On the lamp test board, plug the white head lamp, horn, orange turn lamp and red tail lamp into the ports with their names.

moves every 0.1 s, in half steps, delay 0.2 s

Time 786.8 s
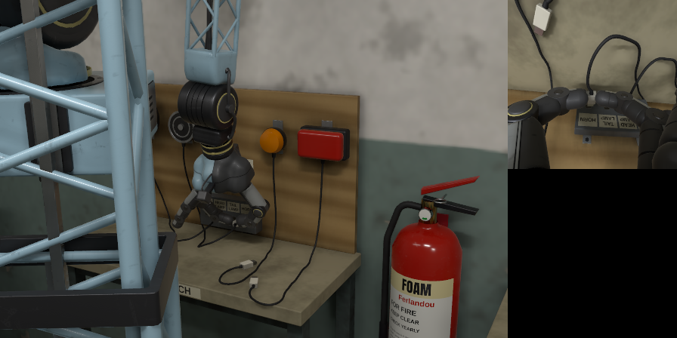C515 R488613552514593533409499541008t500482658i530616664m500514660r470616663e485434519

hold
hold
Ri500508494r500504497
Rr500505496
hold
Ri500503498r500503498
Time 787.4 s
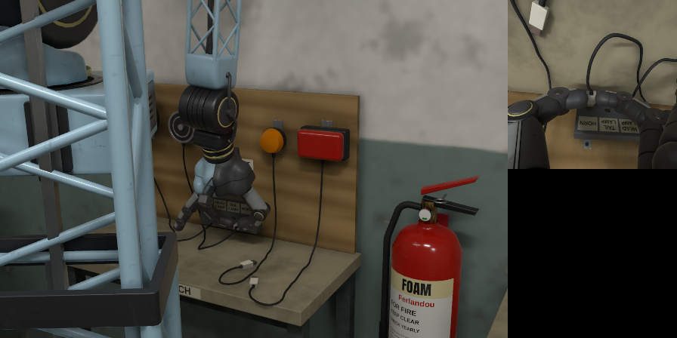C515 R488613553514593533409499541008t500482658i530621660m500514660r470618662e485434519

Ri500503497
Ri500501499r500502499
Rr500502498
hold
hold
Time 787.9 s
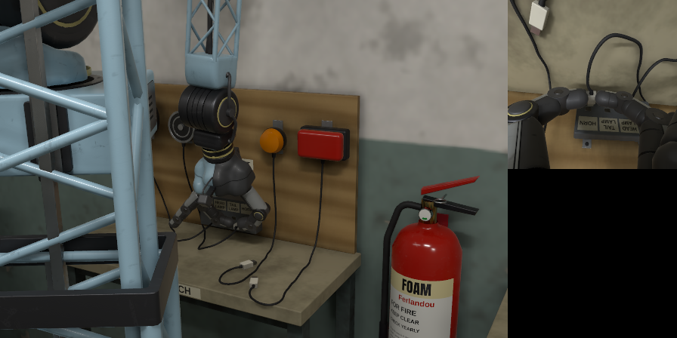C515 R488613553514593533409499541008t500482658i530625657m500514660r470623658e485434519

R504500505503498503500
R510502509504498505500
R512502510504498505500
R508500512503498503500
R506500511
R505500509
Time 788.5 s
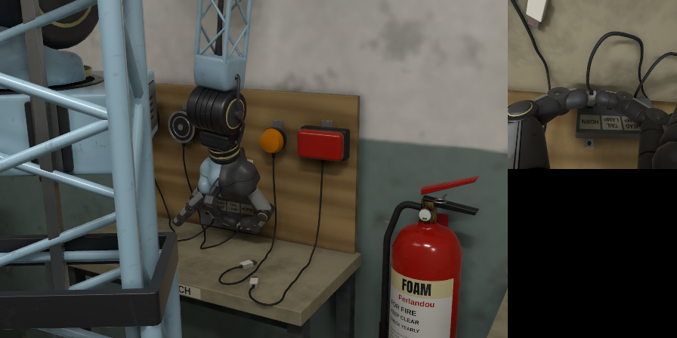C515 R489614555511593536408495540008t500482658i530625657m500514660r470624657e491435517

R505500507
R505498507
R505500507
R505500509
R504500511
